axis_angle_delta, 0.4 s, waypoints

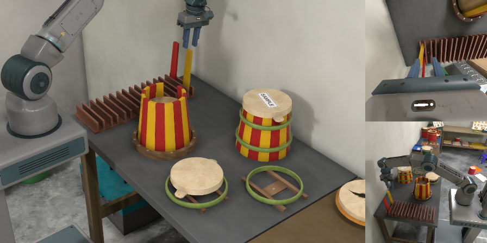R 701 29 226, -10 6 -99, -99 3 10, 32. Camera -479 -1368 1071, 53 65 -54, 77 -63 1

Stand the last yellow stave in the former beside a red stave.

position: 1.4 2.2 -5.5; rotation: 0.97 -0.22 -0.06 0.4
